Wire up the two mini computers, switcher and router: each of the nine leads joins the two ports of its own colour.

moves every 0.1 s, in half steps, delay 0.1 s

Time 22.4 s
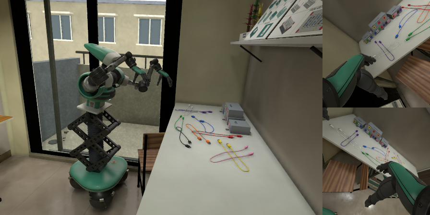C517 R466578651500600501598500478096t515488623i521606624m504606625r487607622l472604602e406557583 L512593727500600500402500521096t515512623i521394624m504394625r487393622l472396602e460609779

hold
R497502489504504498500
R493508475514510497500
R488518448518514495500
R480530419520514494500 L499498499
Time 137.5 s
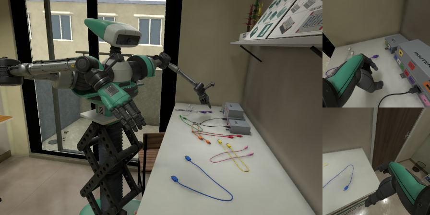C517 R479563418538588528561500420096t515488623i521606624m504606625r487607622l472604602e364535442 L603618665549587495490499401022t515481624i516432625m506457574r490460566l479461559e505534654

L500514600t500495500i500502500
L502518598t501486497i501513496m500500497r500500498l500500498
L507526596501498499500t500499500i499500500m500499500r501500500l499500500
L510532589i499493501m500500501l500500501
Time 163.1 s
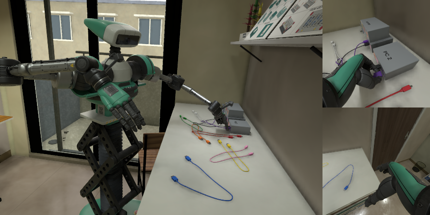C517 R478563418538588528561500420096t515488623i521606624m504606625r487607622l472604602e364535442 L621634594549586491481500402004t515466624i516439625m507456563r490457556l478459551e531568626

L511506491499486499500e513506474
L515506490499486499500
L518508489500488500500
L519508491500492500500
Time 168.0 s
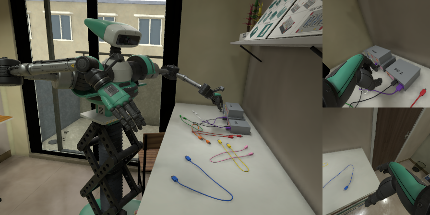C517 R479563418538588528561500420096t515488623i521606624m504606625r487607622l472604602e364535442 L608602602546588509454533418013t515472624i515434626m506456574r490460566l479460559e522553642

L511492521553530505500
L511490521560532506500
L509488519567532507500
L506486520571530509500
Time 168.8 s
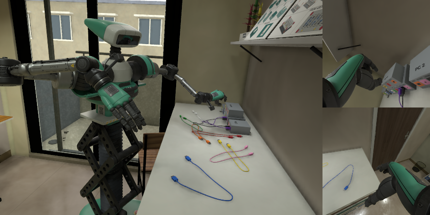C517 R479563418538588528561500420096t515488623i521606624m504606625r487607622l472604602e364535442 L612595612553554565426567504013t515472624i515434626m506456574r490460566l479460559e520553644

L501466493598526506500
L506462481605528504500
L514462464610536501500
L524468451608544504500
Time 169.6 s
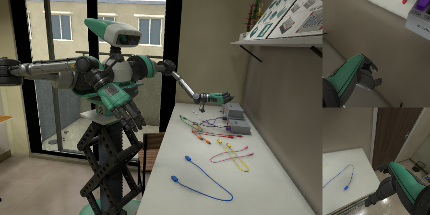C517 R479563418538588528561500420096t515488623i521606624m504606625r487607622l472604602e364535442 L619581596588466534458478588013t515472624i515434626m506456574r490460566l479460559e514546649

L508520474560538526500
L502520486555534529500
L494526497554532530500
L486528506555532532500
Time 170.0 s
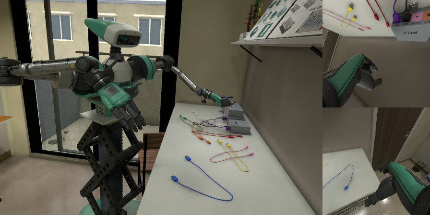C517 R479563418538588528561500420096t515488623i521606624m504606625r487607622l472604602e364535442 L620586590597477495489435575013t515472624i515434626m506456574r490460566l479460559e512538651

L479528516556530533500
L474526525556526533500
L469522534555524535500e493456493
L465516544555522535500
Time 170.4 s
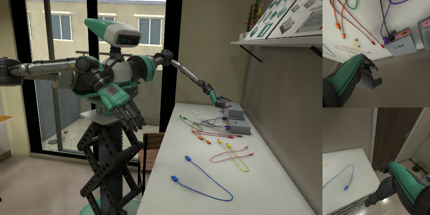C517 R479563418538588528561500420096t515488623i521606624m504606625r487607622l472604602e364535442 L615593593595508470520411541013t515472624i515434626m506456574r490460566l479460559e509528650

L462508555554520533500
L457504561552516535500
L454494564552514535500e494468489
L456484565549512535500e494472489
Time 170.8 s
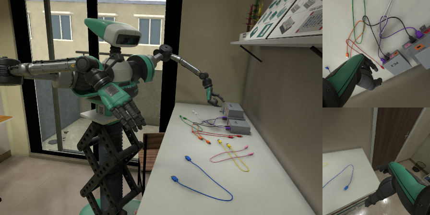C517 R479563418538588528561500420096t515488623i521606624m504606625r487607622l472604602e364535442 L606596606584544468546411499013t515472624i515434626m506456574r490460566l479460559e507520649

L454476567548510534500e495472487
L453468565547508532500e497470486
L453462563544506532500e499472486
L456456560542504531500e501474484
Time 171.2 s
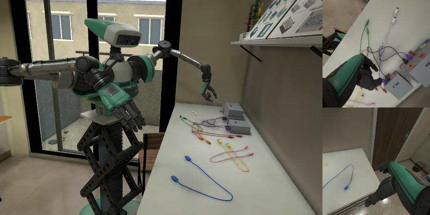C517 R479563418538588528561500420096t515488623i521606624m504606625r487607622l472604602e364535442 L595591621568571483564431466013t515472624i515434626m506456574r490460566l479460559e506513646

L458450554539500528500e501476484
L458448548536498528500e501478484
L461444543535498527500e501478484
L463446537532498524500e501480484
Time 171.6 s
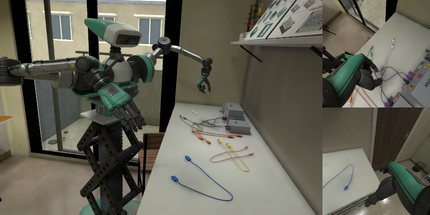C517 R479563418538588528561500420096t515488623i521606624m504606625r487607622l472604602e364535442 L585581633551586506576459449013t515472624i515434626m506456574r490460566l479460559e505508643

L464446530529496522500e499482486
L468448525525496520500e501484487
L472452521522496518500e500486489
L475456515519496515500e500488489
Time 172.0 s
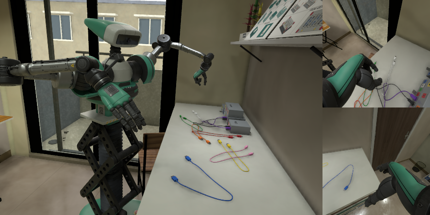C517 R479563418538588528561500420096t515488623i521606624m504606625r487607622l472604602e364535442 L578569640537590525581482445013t515472624i515434626m506456574r490460566l479460559e505503640

L478462512518496513500e501492490
L483468509515496511500e501492493
L486474506512498508500e501492493
L490480505509498505500e500494494
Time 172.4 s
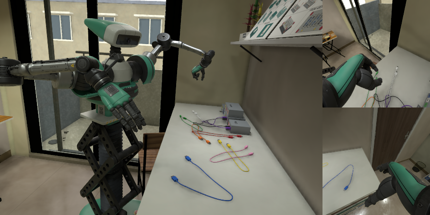C517 R479563418538588528561500420096t515488623i521606624m504606625r487607622l472604602e364535442 L573561643528589536584496445013t515472624i515434626m506456574r490460566l479460559e505501638

L492488503504498504500e500498497
hold
L500498500501500501500
hold
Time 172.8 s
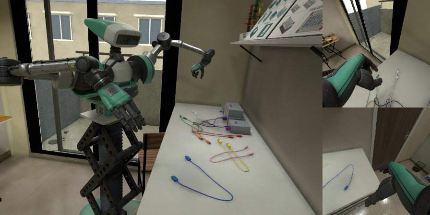C517 R479563418538588528561500420096t515488623i521606624m504606625r487607622l472604602e364535442 L571559643525588539584500446013t515472624i515434626m506456574r490460566l479460559e504500637

L500500500
hold
R500502500 L500502500
R500512500e501502501 L500510500e500510500
R500524500e500510503 L500522500e501522499
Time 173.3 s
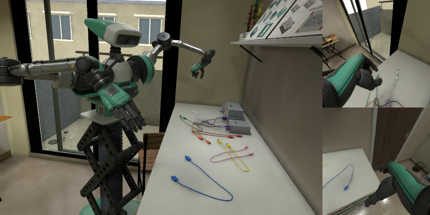C517 R479563418538588528561500420096t515488623i521606624m504606625r487607622l472604602e364535442 L572559643525588540584500446013t515472624i515434626m506456574r490460566l479460559e505500637

R500534500501500501500e502522504 L501534499e500534497
R501540499e502528504 L501540499e501540496
R501552499e500530506 L501550499e503544497
R500552500e500530506 L500550500e504542496
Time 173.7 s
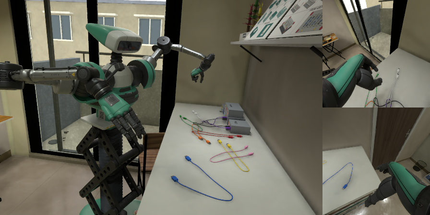C517 R479572418537588529560501420096t515488623i521606624m504606625r487607622l472604602e364539443 L572567643525588540584500446013t515472624i515434626m506456574r490460566l479460559e505507637

R500548500e500530506 L500546500e504540496
R500540500e502530504 L500538500e503538494
R500538500e503530506 L500538500e503538494
R500540500e503530506 L500540500501500501500e503538494
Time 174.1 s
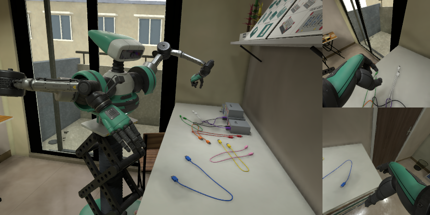C517 R479582418537588529560500420096t515488623i521606624m504606625r487607622l472604602e364546444 L572577643525588540584500446013t515472624i515434626m506456574r490460566l479460559e505516636

R500538500501500501500e503530506 L500540500e503538494
R501536499e503532506 L500536500e500536494
R500540500e503534506 L500538500e500538494
R499538499e500534508 L500538500e498538493
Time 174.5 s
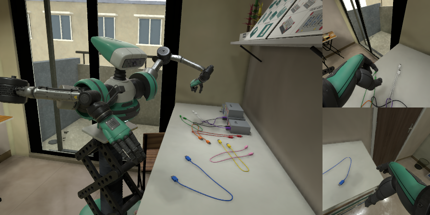C517 R479591418537588529560501420096t515488623i521606624m504606625r487607622l472604602e365552445 L572586643525588540584501446013t515472624i515434626m506456574r490460566l479460559e506524635

R500542500e503534508 L500542500e500540492
R500544500e503536508 L500544500e500540492
R500542500e503536508 L503540500e500540492
R500540500e502536510 L500538500e500538492
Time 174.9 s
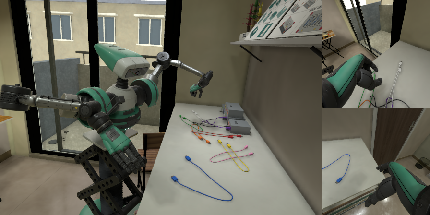C517 R479601418537588529560501420096t515488623i521606624m504606625r487607622l472604602e365560447 L572596643525588540584501446013t515472624i515434626m506456574r490460566l479460559e505532633

R500538500e502536510 L499540501e497538492
R499538501e503538511 L499540501e497538492
R499538501e503540511 L500538500e495538490
R499534501e502542513 L500534500e494538489
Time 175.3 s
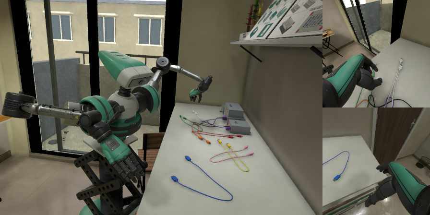C517 R479609418537588529560501420096t515488623i521606624m504606625r487607622l472604602e366568450 L572604643525588540584501446013t515472624i515434626m506456574r490460566l479460559e505541632

R497526500e502546513 L497528500499500499500e490536488
R497516500499500499500e500538511 L496516502e488526489
R497504500
R499498501
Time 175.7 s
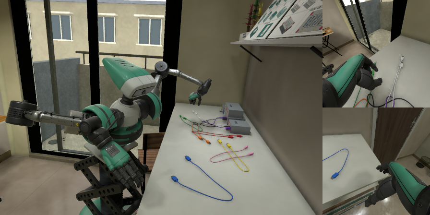C517 R479614418537588528560500420096t515488623i521606624m504606625r487607622l472604602e366577452 L572609643525588540584500446013t515472624i515434626m506456574r490460566l479460559e503548629

hold
hold
hold
hold
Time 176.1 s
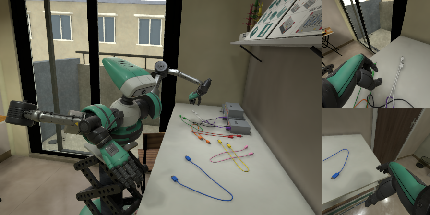C517 R479614418538588528560500420096t515488623i521606624m504606625r487607622l472604602e366577453 L571609643525588540584500446013t515472624i515434626m506456574r490460566l479460559e503548629

B496499497
B487498492
B477496485
B468494479
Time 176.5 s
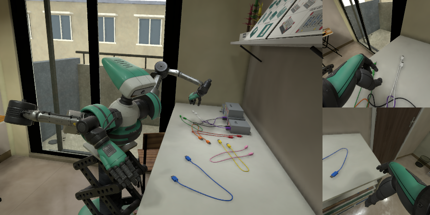C517 R475614419537588528559501419096t515488623i521606624m504606625r487607622l472604602e363577454 L571610642525588539583501445013t515472624i515434626m506456574r490460566l479460559e501548629

B459493473
B451492468
B445491464
B440490461
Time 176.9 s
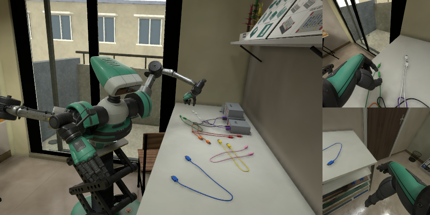C517 R445614424540588525552500415096t515488623i521606624m504606625r487607622l472604602e340577467 L561609638529588537578500438013t515472624i515434626m506456574r490460566l479460559e492548631

B436490458
B434490456
B433490455
B433490456
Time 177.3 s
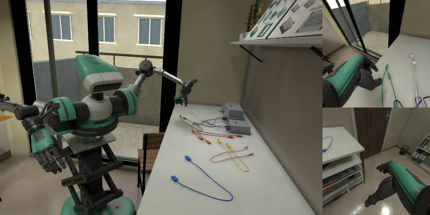C517 R404614436543588519540500409096t515488623i521606624m504606625r487607622l472604602e306577491 L545609634534588533570500428013t515472624i515434626m506456574r490460566l479460559e477548635

B435490457
B438490459
B443491463
B450492467
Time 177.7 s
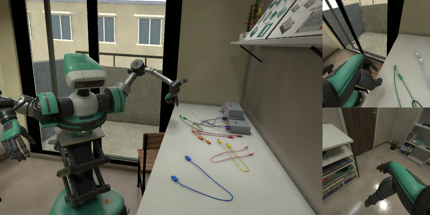C517 R364614453545588513528500404096t515488623i521606624m504606625r487607622l472604602e274577521 L530609631538588528560500420013t515472624i515434626m506456574r490460566l479460559e462548641

B457493471
B465494477
B474495483
R503500497 B484497489
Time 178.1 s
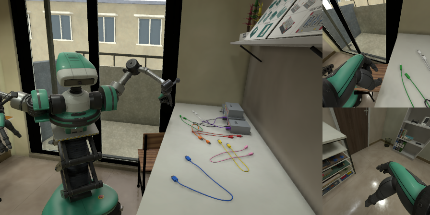C517 R341614467546588510521500402096t515488623i521606624m504606625r487607622l472604602e255577544 L520609631540588525553500415013t515472624i515434626m506456574r490460566l479460559e453548647

hold
B498506500
B496517501
B492528500
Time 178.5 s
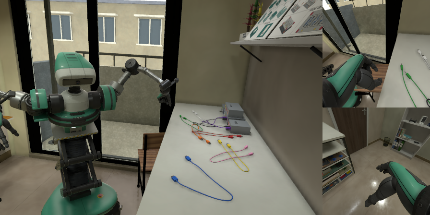C517 R338614469546588510519500402096t515488623i521606624m504606625r487607622l472604602e251577549 L520609631540588525552500415013t515472624i515434626m506456574r490460566l479460559e451548649

B490537500
B488542500
B488543500
B489540500
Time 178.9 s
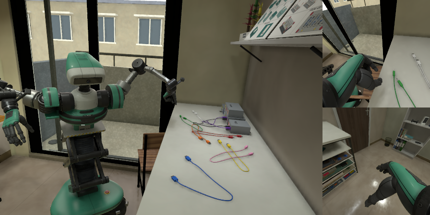C517 R350614483546588509519500402096t515488623i521606624m504606625r487607622l472604602e262577560 L532609645540588525552500415013t515472624i515434626m506456574r490460566l479460559e462548660

B490535500
B492526500
B496515500
hold
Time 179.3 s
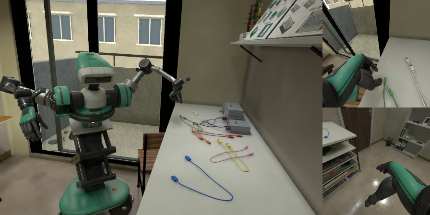C517 R360613494546588509519500402096t515488623i521606624m504606625r487607622l472604602e273577572 L542610656540588524552500415013t515472624i515434626m506456574r490460566l479460559e473548672

hold
B500500500
B499503500
B498505500
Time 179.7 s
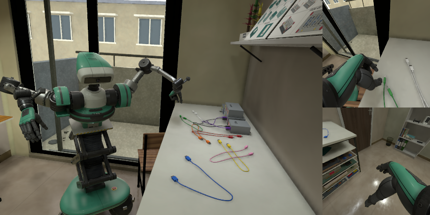C517 R360614492546588509519500402096t515488623i521606624m504606625r487607622l472604602e274577573 L541609654540588525552500415013t515472624i515434626m506456574r490460566l479460559e474548672

B498506500
B499506500
B499506500
B498507500
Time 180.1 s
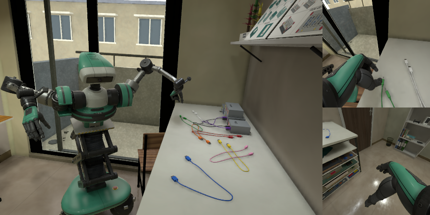C517 R362614495546588509519500402096t515488623i521606624m504606625r487607622l472604602e275577575 L544609657540588525552500415013t515472624i515434626m506456574r490460566l479460559e475548674

B497508500
B497509500
B498509500
B498509500
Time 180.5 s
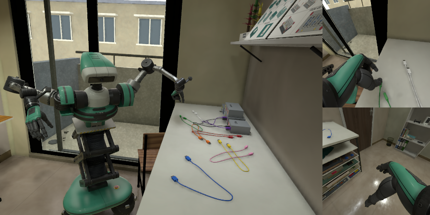C517 R364614498546588509519500402096t515488623i521606624m504606625r487607622l472604602e278577577 L546609660540588525552500415013t515472624i515434626m506456574r490460566l479460559e478548677

B497509500
B497510500
B497511500
B497511500
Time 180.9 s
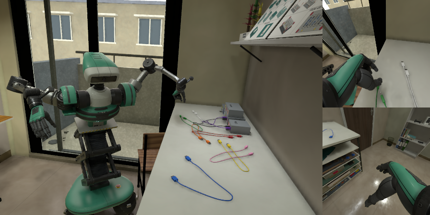C517 R367614501546588509519500402096t515488623i521606624m504606625r487607622l472604602e280577580 L549609663540588525552500415013t515472624i515434626m506456574r490460566l479460559e481548680

B497510500
B497510500
B497510500
B498510500
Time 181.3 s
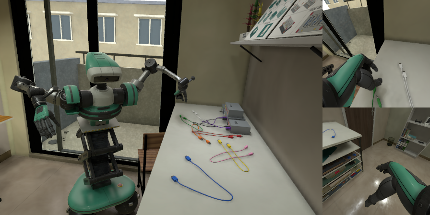C517 R371614504546588509519500402096t515488623i521606624m504606625r487607622l472604602e284577584 L552609666540588525552500415013t515472624i515434626m506456574r490460566l479460559e484548683

B498509500
B498508500
B497508500
B498508500
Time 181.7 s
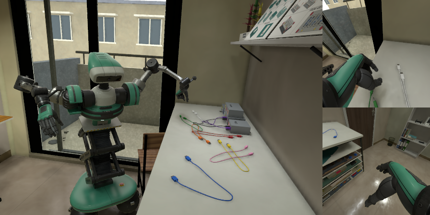C517 R374614507546588509519500402096t515488623i521606624m504606625r487607622l472604602e287577587 L555609669540588525552500415013t515472624i515434626m506456574r490460566l479460559e487548686

B498507500
B498506500
B499505500
B499504500
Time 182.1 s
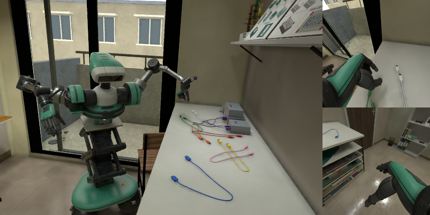C517 R376614510546588509519500402096t515488623i521606624m504606625r487607622l472604602e289577589 L557609672540588525552500415013t515472624i515434626m506456574r490460566l479460559e489548689

hold
B499502500
hold
hold
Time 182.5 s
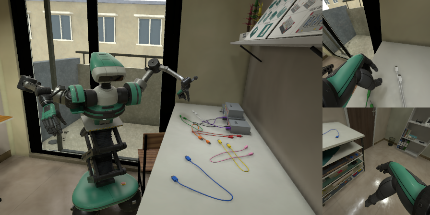C517 R376614510546588509519500402096t515488623i521606624m504606625r487607622l472604602e290577590 L558609673540588525552500415013t515472624i515434626m506456574r490460566l479460559e490548690

hold
hold
B500501500
hold
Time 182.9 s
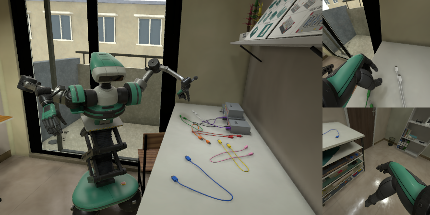C517 R376614510546588509519500402096t515488623i521606624m504606625r487607622l472604602e290577590 L558609673540588525552500415013t515472624i515434626m506456574r490460566l479460559e490548690

B499502500
B499503500
hold
B500503500
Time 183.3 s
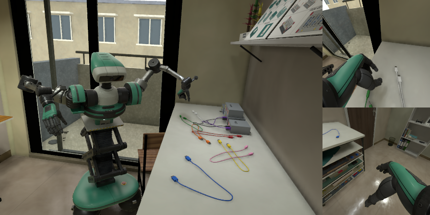C517 R377614511546588509519500402096t515488623i521606624m504606625r487607622l472604602e290577591 L558609673540588525552500415013t515472624i515434626m506456574r490460566l479460559e490548690

B499503500
B499504500
B499503500
B499504500
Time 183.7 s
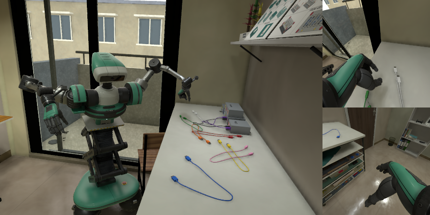C517 R378614512546588509519500402096t515488623i521606624m504606625r487607622l472604602e291577592 L560609674540588525552500415013t515472624i515434626m506456574r490460566l479460559e491548691

B499504500
B499504500
B499504500
B498505500
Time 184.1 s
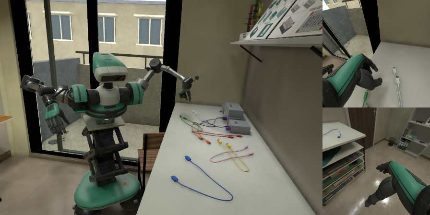C517 R379614513546588509519500402096t515488623i521606624m504606625r487607622l472604602e292577593 L561609676540588525552500415013t515472624i515434626m506456574r490460566l479460559e492548693

B498505500
B499505500
B499505500
B500500500
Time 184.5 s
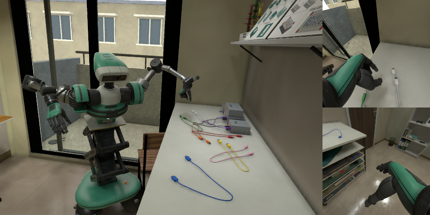C517 R381614515546588509519500402096t515488623i521606624m504606625r487607622l472604602e294577595 L562609677540588525552500415013t515472624i515434626m506456574r490460566l479460559e494548694

hold
hold
hold
hold
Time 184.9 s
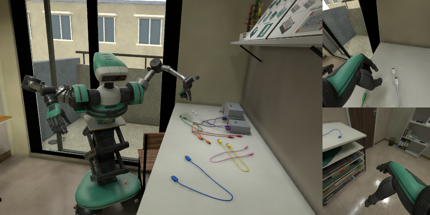C517 R380614515546588509519500402096t515488623i521606624m504606625r487607622l472604602e294577595 L562609677540588525552500415013t515472624i515434626m506456574r490460566l479460559e494548694

hold
hold
hold
hold
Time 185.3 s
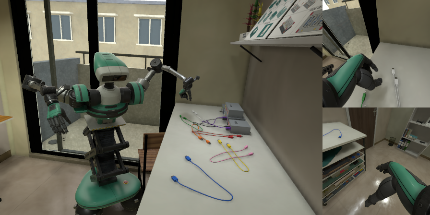C517 R381614515546588509519500402096t515488623i521606624m504606625r487607622l472604602e294577595 L562609677540588525552500415013t515472624i515434626m506456574r490460566l479460559e494548694

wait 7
B500499500
B501497500
B501495500
B501495500
